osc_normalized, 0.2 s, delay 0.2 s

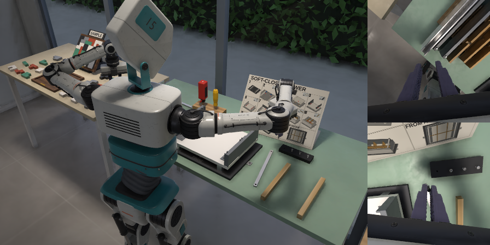R 499 -476 100, 0 -1 -100, -43 -90 1, 8. L 330 360 213, 0 0 -100, 65 -76 0, 32. Base. Camera -817 -703 1027, 72 42 -56, 48 -88 -4

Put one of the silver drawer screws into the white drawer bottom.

[-0.111, 0.215, 0.162, -0.002, -0.005, 0.450, 1.00, 0.000, 0.000, 0.000, 0.000, 0.000, 0.000, 0.50, 0.000, 0.000, 0.000]
